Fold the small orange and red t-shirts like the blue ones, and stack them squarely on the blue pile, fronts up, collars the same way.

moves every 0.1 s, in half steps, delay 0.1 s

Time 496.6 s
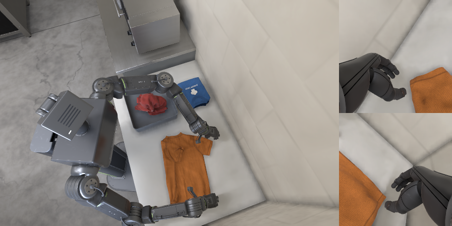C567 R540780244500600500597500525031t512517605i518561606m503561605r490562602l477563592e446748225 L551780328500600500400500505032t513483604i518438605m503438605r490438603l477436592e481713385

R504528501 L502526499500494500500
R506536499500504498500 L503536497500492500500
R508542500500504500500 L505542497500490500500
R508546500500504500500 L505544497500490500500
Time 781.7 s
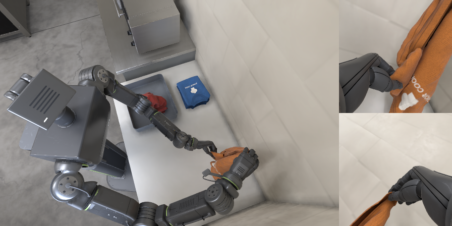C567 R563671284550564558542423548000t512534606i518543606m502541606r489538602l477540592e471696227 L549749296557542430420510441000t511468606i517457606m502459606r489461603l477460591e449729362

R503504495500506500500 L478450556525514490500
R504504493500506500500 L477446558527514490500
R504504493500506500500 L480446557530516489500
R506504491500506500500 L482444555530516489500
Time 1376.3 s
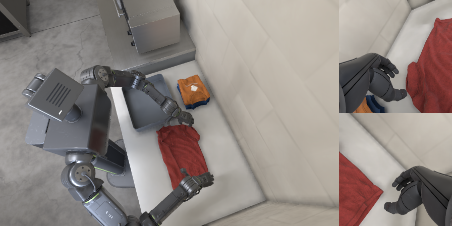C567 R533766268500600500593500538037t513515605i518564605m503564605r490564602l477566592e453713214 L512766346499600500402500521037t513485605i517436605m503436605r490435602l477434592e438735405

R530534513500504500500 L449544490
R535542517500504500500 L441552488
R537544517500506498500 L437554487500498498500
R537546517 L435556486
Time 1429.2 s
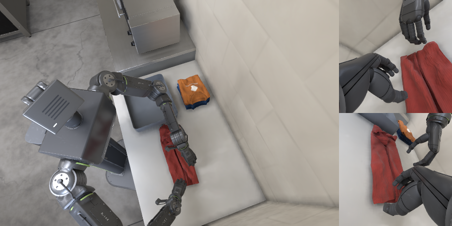C567 R499783257506600504532494595043t513511605i518567605m503567605r489568602l477569592e457681206 L513775294500600500441500580044t513489604i518433606m504432605r489432602l477431592e470727382

R512498544500490500500 L500498549500490500500 B502498482
R513498540500490500500 L502500544500492500500 B501498484
R510498535 L501500539500492500500 B501498486
R507498529500494500500 L498498533 B501498489
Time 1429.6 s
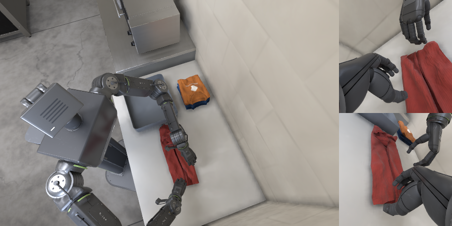C567 R499783258505600504531494595043t513511605i518567605m503567605r489568602l477569592e457681207 L513775295500600500440500580044t513489604i518433606m504432605r489432602l477431592e472727384

R505498522 L498498524 B501499492
L501500515500496500500
R500498508 L498500508500498500500
hold
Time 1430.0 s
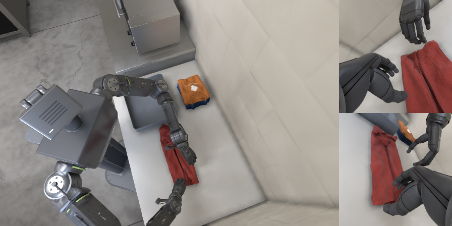C567 R499783258505600504531494595043t513511605i518567605m503567605r489568602l477569592e457681207 L513775295500600500440500580044t513489604i518433606m504432605r489432602l477431592e473726385

hold
L498498501
hold
hold
L503502486500500498500
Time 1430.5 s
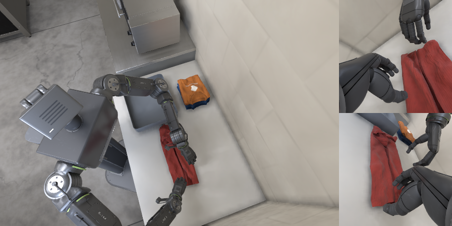C567 R499783259505600504531494595043t513511605i518567605m503567605r489568602l477569592e457681208 L513775296500600500440500580044t513489604i518433606m504432605r489432602l477431592e473726385

L511508470
L522514446499502494500
L530518427500502492500
L535522414498504489500
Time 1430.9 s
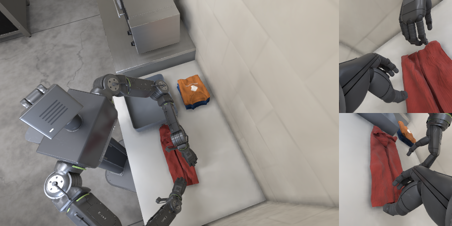C567 R499783259505600504531494595043t513511605i518567605m503567605r489568602l477569592e457681208 L514777293501600500440500580044t513489604i518433606m504432605r489432602l477431592e473727381

R498500500 L537522408498504489500
L537524406498504489500
R498500500 L537522408500502490500
L532518419500502490500
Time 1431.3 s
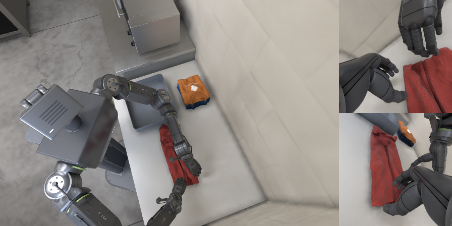C567 R499783259505600504531494595043t513511605i518567605m503567605r489568602l477569592e457681208 L521781277506600500442504581044t513489604i518433606m504432605r489432602l477431592e476729363

L524514436500502492500
L514508460
hold
R500498502
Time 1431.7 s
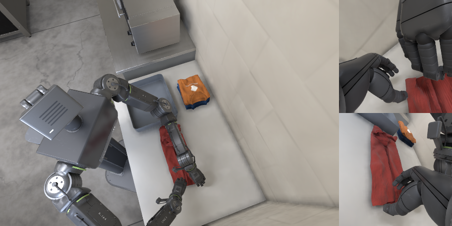C567 R499783259505600504531494595043t513511605i518567605m503567605r489568602l477569592e457681208 L525783268510600500443505582044t513489604i518433606m504432605r489432602l477431592e477729354

hold
hold
hold
hold
R498498501e492510492
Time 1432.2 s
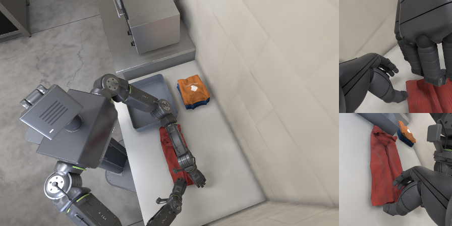C567 R500783259505600505531494595043t513511605i518567605m503567605r489568602l477569592e457681208 L526783267510599500443506582044t513489604i518433606m504432605r489432602l477431592e477729353

Re487522486
Re477528478
Re475532477
Re471536476
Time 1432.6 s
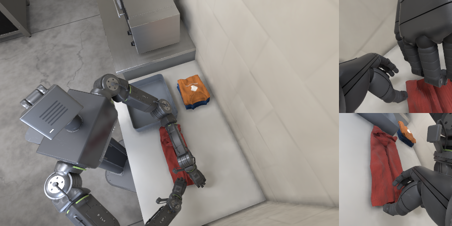C567 R499783259505600505531494595043t513511605i518567605m503567605r489568602l477569592e455683206 L526783267510599500443506582044t513489604i518433606m504432605r489432602l477431592e477729353

Re470542478
Re466544477
Re464550479
Re460556480
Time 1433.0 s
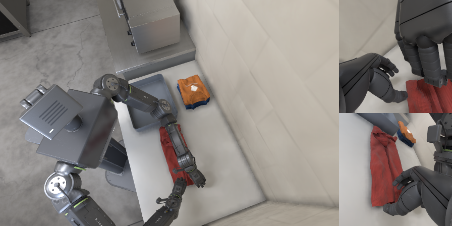C567 R499783259505600505531494595043t513511605i518567605m503567605r489568602l477569592e449690201 L526783267510599500443506582044t513489604i518433606m504432605r489432602l477431592e477729353

R500498502e455564483
Re450572486
Re447578491
R499500498e456562495
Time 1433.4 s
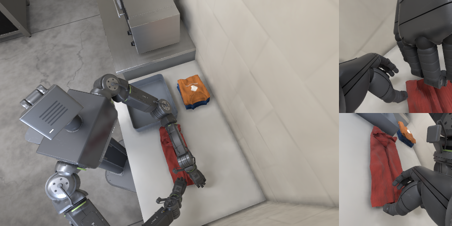C567 R500783259505600505530494595043t513511605i518567605m503567605r489568602l477569592e444697199 L526783267510599500443506582044t513489604i518433606m504432605r489432602l477431592e477729353

Re471542499
hold
hold
hold
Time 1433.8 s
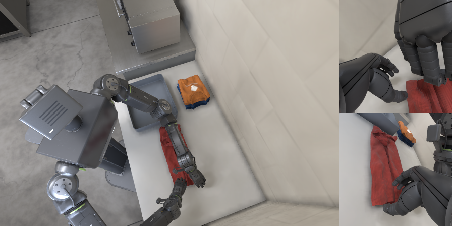C567 R500783258505600505531494595043t513511605i518567605m503567605r489568602l477569592e438705198 L526783267510599500443506582044t513489604i518433606m504432605r489432602l477431592e477729353

hold
R500506502500498498500 L498504501502500500500
R501512502500494498500 L498512500507502504500
R504524501502492499500 L498524500513502507500
R504534499502488499500 L499534498518502511500
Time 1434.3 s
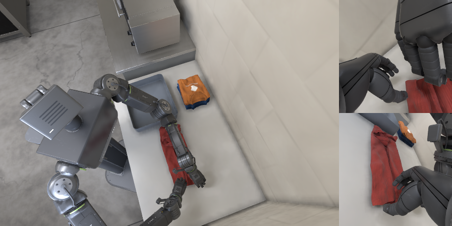C567 R500784258506600505530494595043t513511605i518567605m503567605r489568602l477569592e438706198 L526784267510600501443505582044t513489604i518433606m504432605r489432602l477431592e477729353

R502542500504488499500 L498540500520502511500
R502544500504488499500 L498544500518502511500
R500544502 L498544500513502507500
R500544502 L498542500
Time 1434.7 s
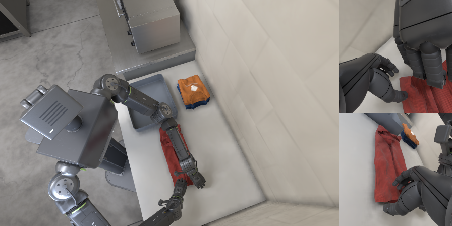C567 R501791258506600508523491597043t513511605i518567605m503567605r489568602l477569592e439712203 L525791266503599511444493583044t513489604i518433606m504432605r489432602l477431592e477727345

R500538502 L498536501
R498530501 L497530503
R500518502
hold
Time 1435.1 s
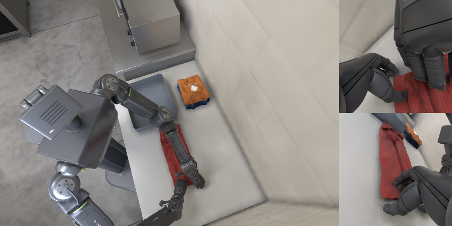C567 R501797258505600508522491597043t513511605i518567605m503567605r489568602l477569592e439716206 L525797266502599513444490583044t513489604i518433606m504432605r489432602l477431592e476727341

hold
L499504504
hold
hold
Rt500502500l500499500 Lt500499500r500501500
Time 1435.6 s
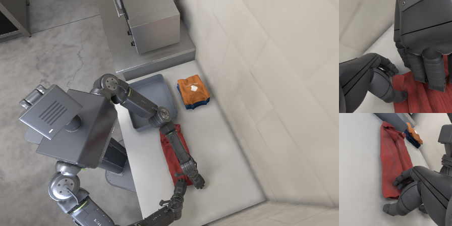C567 R501797258506600508522491597044t513511605i518567605m503567605r489568602l477569592e439716206 L525797266503599513444491583044t513489604i517433605m504432605r489432602l477431592e476728341

Rt500506500i500495500m500495500r500495500l500495500 Lt500494500i500505500m500505500r500505500l500505500
Rl500495500
Ri500495500r500495500l500495500 Lm500505500r500505500l500504500
Rt500505500i500495500m500496500r500495500l500495500 Lt500496500i500505500m500505500r500505500l500505500
Rt500505500i500495500m500496500r500495500l500495500 Lt500496500i500505500m500505500r500505500l500505500
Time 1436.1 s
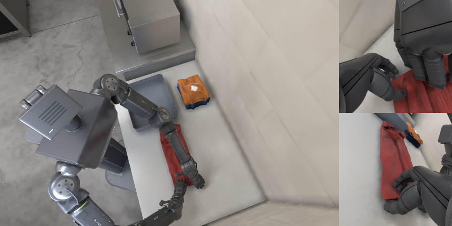C567 R501797258506600508522491597035t513515605i518562605m503562605r489562602l477563592e439716206 L525797266503599513444491583034t513484605i517436605m504438605r489438602l476436592e476728341

Rt500505500i500495500m500496500r500495500l500495500 Lt500496500i500505500m500505500r500506500l500505500
Rt500505500i500495500m500496500r500495500l500495500 Lt500495500i500506500m500505500r500506500l500505500
Rt500506500i500495500m500496501r500495500l500495500 Lt500495500i501506500m500505500r500506500l500505500
Rt500506500i500495500m500496501r500495500l500495500 Lt500495500i501506500m500505500r500506500l500505500
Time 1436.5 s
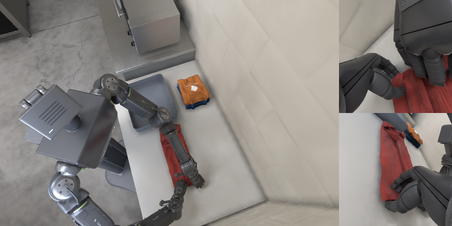C567 R501797258506600508522491597025t512519605i518556605m503557605r489555602l477556592e439716206 L525797266503599513444491583024t513479605i517441606m504445605r489446602l476443592e476728341

Rt500506500i500495500m500495500r500495500l500495500 Lt500495500i500506500m500505500r500506500l501506500
Rt500506500i500494500m500494500r500495500l500495500 Lt499495500i500506500m500505500r500506500l501506500
Rt500506500i500494500m500494500r500495500l500495500 Lt499494500i500506500m500505500r500506500l500506500
Rt500506500i500493500m500494500r500495500l500495500 Lt499493500i500506500m500505500r500506500l500505500
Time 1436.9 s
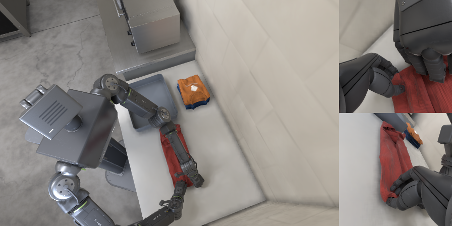C567 R501797259506599508522491597012t512526605i518551606m503551606r489549602l477550592e439716206 L525797266502599513444491583013t513475605i518448606m504451605r489453603l477450592e476728341

Rt500506499i500493499m500494499r500495500l500495500 Lt500492500i500506500m500505500r500506500l500506500
Rt500507499i500492499m500493499r500495500l500495500 Lt500491499i500507500m500506500r500506500l500506500
Rt500506500i500492499m500494500r500495500l500495500 Lt500496499i500507500m500506500r500505499l500506500
Rt500505500m501494500r500495500l500495500 Li500508498m500507499l500505500
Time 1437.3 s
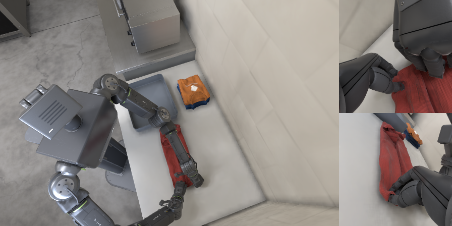C567 R501797259506599508522491597001t512531605i518545606m503546606r489543602l477544592e439716206 L525797267502599513444490583005t513472606i518454606m504455607r489460603l476457592e476727341

Rt500507500i499493498m501493499r500495500l500496500 Lt500493498i500505498m500504498
Rt500508499m500498499 Lt501483495i499506497m500504497
Rt501514495i499492497m500495497 Lt502474491i499509496m500505496
Rt503524491i498487495m501491496 Lt503469488i499512495m501507496
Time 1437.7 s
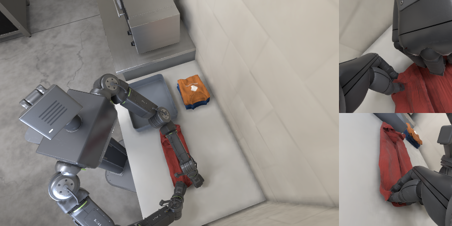C567 R501797259506599508522491597000t512532606i518542606m503544606r489539602l477540592e439716206 L525797266502599513444490583002t513472606i518459605m503457606r489461602l476461592e476727341

Rt503530487i498484492m501489495
Rt504528488i496486493m501490496
Rt504527488
hold
Lm499508496
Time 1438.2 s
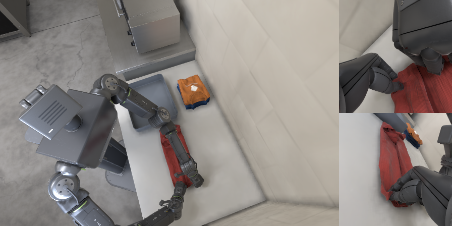C567 R501797258506599508522491597000t511536605i519541605m502543606r489538602l477540592e439716206 L525797266502599513444490583001t512471606i514458605m505456606r489461602l477461592e476727341

hold
hold
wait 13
R496496501 L499496504499500498500
R495488503498500501500 L499488506
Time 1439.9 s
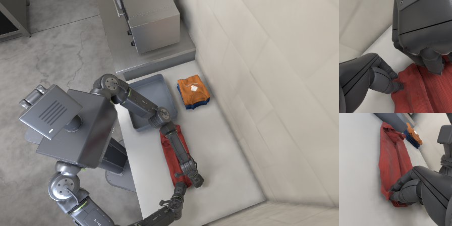C567 R501797258506599508522491597000t511536605i519541605m503544606r489538602l477540592e439716206 L525797266502599513444490583001t512471606i514458605m502456606r489461602l477461592e476727341

R495476505496500501500 L500476510497502497500
R494466509494500501500 L499464512495502497500e512496536
R493456511494500501500 L497456514493502494500e513494540
R493456511493500502500 L495454513493500494500
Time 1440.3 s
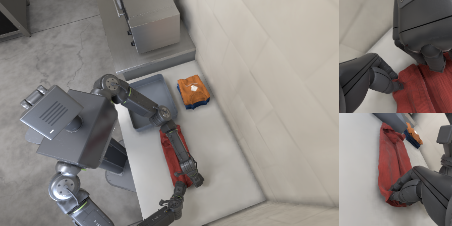C567 R501795259506600507522492597000t511536605i519541605m503543607r489538602l477540592e439714204 L525795267504599512445492583001t512471606i514458605m502456606r489461602l477461592e477728344

R496460509 L495460511493500496500
R496468509496500501500 L496470509495500497500
L498480508
hold
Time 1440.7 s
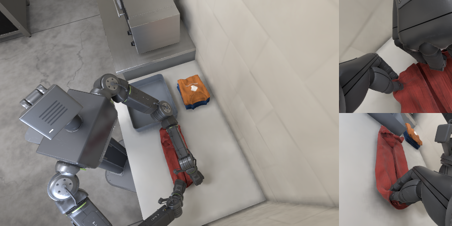C567 R500788260505600503522496597000t511536605i520541605m503543607r489538602l477540592e440708202 L525788269506599508445497583001t512471606i514458605m502456606r489461602l477461592e478727351

hold
hold
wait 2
R497496503 L498498501
R496488509 L496488507498500500500
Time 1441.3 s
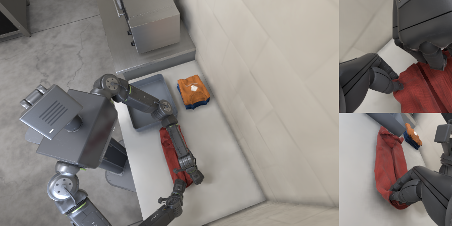C567 R500787260505600503522496597000t511536605i520541605m503543607r489538602l477540592e441708201 L525787269507599508445497583001t512471606i514458605m502456606r489461602l477461592e478727351

R494476515500502500500 L494478515496500499500
R489462526 L491464529495500497500
R485452535500504500500 L486452540493502496500
R483446545500506500500 L484446550491502494500
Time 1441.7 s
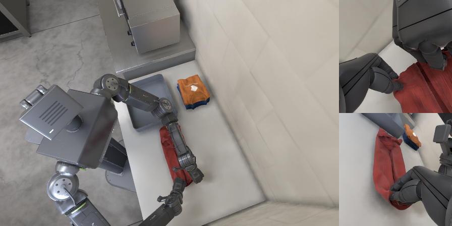C567 R499783263505600503523496597000t511536605i520541605m503543607r489538602l477540592e441705200 L524783272508600506445500583001t512471606i514458605m502456606r489461602l477461592e478727357

R481446551 L482446555
R480448555500506502500 L482450557495500497500
R479450559 L481452559
R479454561500504500500 L479456561
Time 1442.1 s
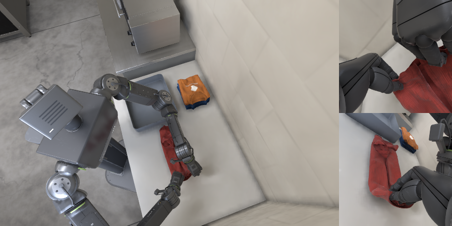C567 R496776270505600502526496597000t511536605i520541605m503543607r489538602l477540592e442701199 L522776279510599502445504584001t512470606i514458605m502456606r489461602l477461592e478727366

R476458564502504500500 L478460563
R476464566502504500500 L478464567
R475470568502504500500 L477470569
R475476570504504499500 L477476570503500503500
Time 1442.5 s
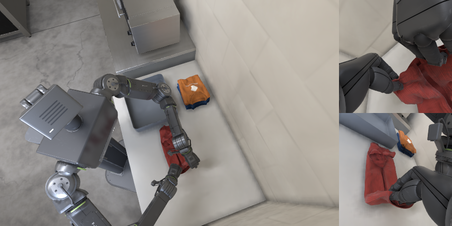C567 R493770280505600503528496596000t511536605i520541605m503543607r489538602l477540592e445698200 L519770289511599502445504584001t512470606i514458605m502456606r489461602l477461592e477725377

R474480572504504499500 L477480570
R472482571507504498500e506536524 L477482570505500503500
R472484571507504498500e491564527 L477486570505500503500
R472488571507504498500e473594533 L476488572505500503500
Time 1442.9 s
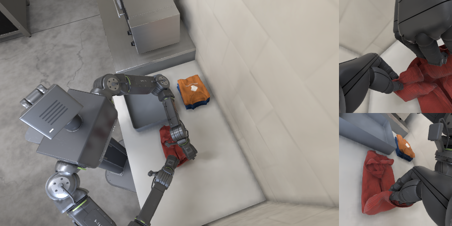C567 R489766292505600505530493595000t511536605i520541605m503543607r489538602l477540592e448702205 L515766301509599504445502584001t512470606i514458605m502456606r489461602l477461592e474722390

R474492572507504498500e462612544 L476492572505500503500
R474498572507504498500e458616554 L474498572507500506500
R475504570507506498500e459608560 L476504572509498506500
R475508568e460598564 L477508570509498506500
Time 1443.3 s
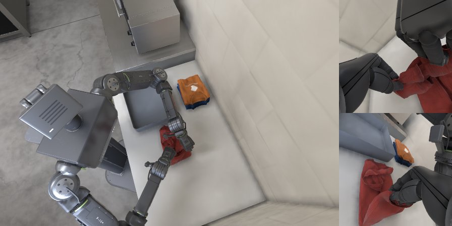C567 R486765302506599508531490594000t511536605i520541605m503543607r489538602l477540592e444715210 L512765311508600506445499584001t512471606i514458605m502456606r489461602l477461592e471719397

R475512568507506498500e461586567 L477512570509498506500
R475516570e462576569 L477516570509500506500
R473520569507504498500e465566568 L475520568509500506500
R473524568507504496500e465558566 L478522567509500504500
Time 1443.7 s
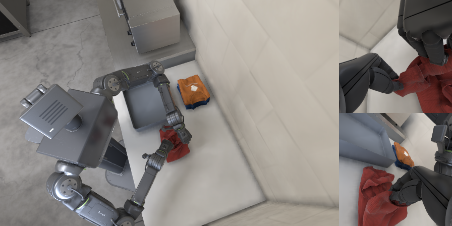C567 R482768313507599511534487593000t511536605i520541605m503543607r489538602l477540592e438729220 L509768322504599511445493583001t512471606i514458605m502456606r489461602l477461592e468715405

R474526566507504496500e464552561 L478526567509498506500
R474530564509504496500e458550562 L478530565509498506500
R477534562509504496500e451550566 L478536563509498506500
R477540560509504496500e445548567 L479542561509500504500
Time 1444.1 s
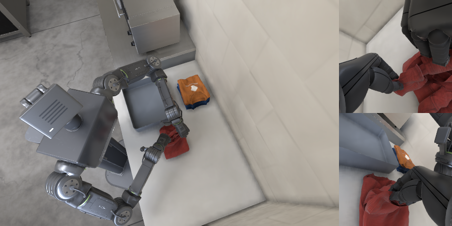C567 R479772323509599515535483592000t511536605i520541605m503543607r489538602l477540592e432738230 L505772333501599515444488582001t512471606i514458605m502456606r489461602l477461592e464711412

R478544556509504496500e440544568 L480544557509500504500
R478548554509504496500e441538566 L482548555509500506500
R480550549507502496500e444532562 L486548550509498506500
R482544541507502496500 L488544542509498506500
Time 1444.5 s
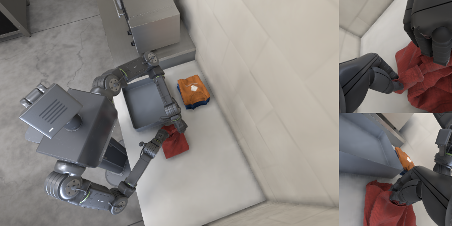C567 R476779333511598519537478590000t511536605i520541605m503543607r489538602l477540592e424745240 L503779342498598520445483582001t512471606i514458605m502456606r489461602l477461592e460708416

R487536530 L489536530
R491524518 L493524519506500501500
hold
hold
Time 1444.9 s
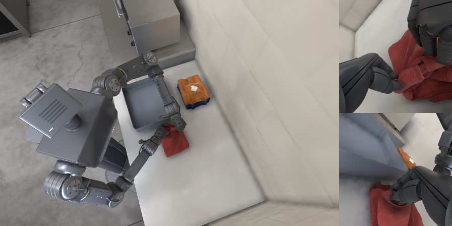C567 R474785338512597521537475590000t511536605i520541605m503543607r489538602l477540592e418748247 L501785347496597523445479581001t512471606i514458605m502456606r489461602l477461592e459708417

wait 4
R497498497 L497498497
hold
hold
hold
R499500498 L499498498
hold
R499500498498500500500 L498498500498500500500
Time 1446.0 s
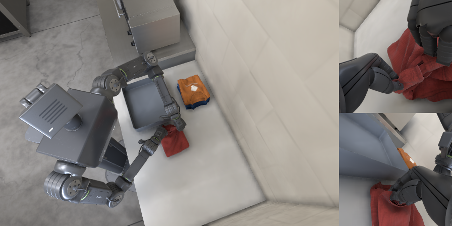C567 R474785338512597522537475589000t511536605i520541605m503543607r489538602l477540592e418748247 L501785347496597524445478581001t512471606i514458605m502456606r489461602l477461592e458709417

R496500499495500503500 L498500500493500496500
R496502501489500503500 L495502503487500493500
R495506503484500506500 L495504505481502487500
R495508503480500507500 L495506505475502484500
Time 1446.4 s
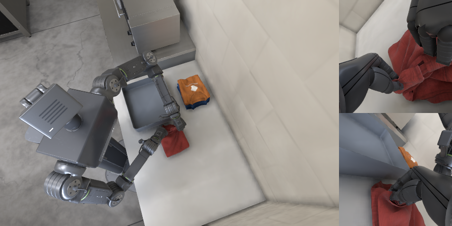C567 R474785338511598519537479590000t511536605i520541605m503543607r489538602l477540592e418748248 L501785347498598520445483581001t512471606i514458605m502456606r489461602l477461592e458708417

R493510502477502509500 L495508505474504481500
R493510502477502511500 L496510507472504481500
R493510502477502511500 L496510507472504481500
R495508503477500509500 L496508507473502483500
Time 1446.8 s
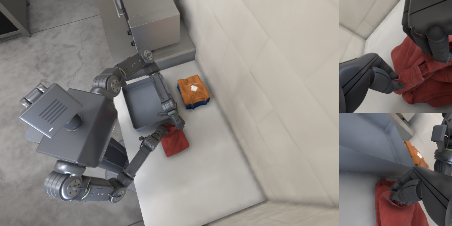C567 R473787338506600506539493592000t511536605i520541605m503544607r489538602l477540592e420748253 L501787348509600504445502584001t512470606i514458605m502456606r489461602l477461592e452706421

R495506503480500507500 L495506505479502487500
R496502501486500505500 L495504503484502490500
hold
hold
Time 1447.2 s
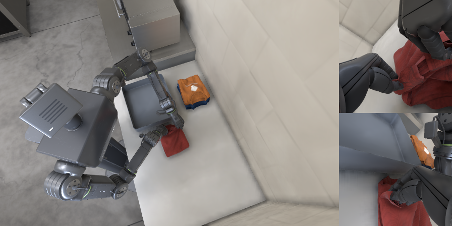C567 R473788338502600497539502592000t511536605i520541605m503544607r489538602l477540592e422747256 L501788348515599494447513584001t512470606i514458605m502456606r489461602l477461592e450706422

hold
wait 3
Rt503519492i497491496m501494496r500504500l499504501 Lt503478491i502509496m501504497r500497501l499496500
Rt502501498i499504500m501505498r499513501l498512501 Lt502494497i502497500m501494499r500492500l498489501
Rt502485500i499517501m501514499r499519500l499522501 Lt501509499i502484501m501486499r499480501l499482500
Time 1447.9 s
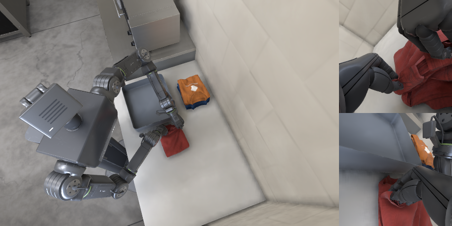C567 R473788338502600496539503592000t511536605i519542605m502545607r489541602l476542592e422747257 L501788348516599493447515584001t512469605i515456606m503455606r489460602l476459592e449706423

Rt502481500i500517500m501514499r500514500l501518499 Lt500513499i502483499m501486499r499481501l500482500
Rt501482500i499516499m500512499r501509499 Lt500514500i502485499m500489500r501488500l502488499
R498500500t500492499i499507499m500505499r501505499 Lt500507500i501494499m500496500r501495499l501494499
Ri499502500 Lt500502500i500499500l501498499
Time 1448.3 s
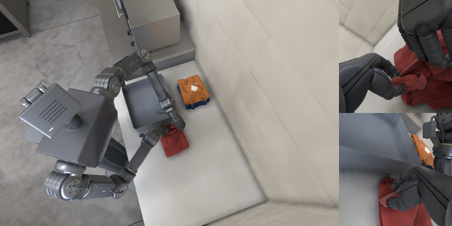C567 R472788338502600496539503592029t513519605i518560605m503560605r489558602l477562592e422747257 L501788348516599493447515584030t513481604i518439605m503440605r489441603l476439592e449706423

Rt500501500r500502500
Lt500499500i500501500
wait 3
R498494500 L499494498
R496490499 L498490500
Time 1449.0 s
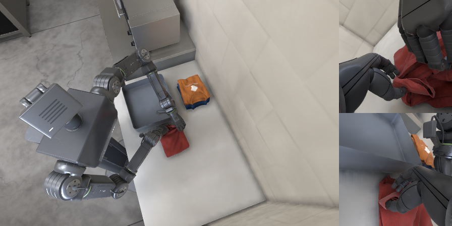C567 R472788338502600496539503592029t513519604i517560605m503561605r489560602l477562592e422747257 L501788348516599493447515584029t513481604i518439605m503440605r489439602l477438591e449706423

R496480499502500499500 L498480500502498500500
R497474497e504498491 L498474501
R495464497505500497500e505498489 L498464501502496500500
R495458497507500498500 L498456501502496500500
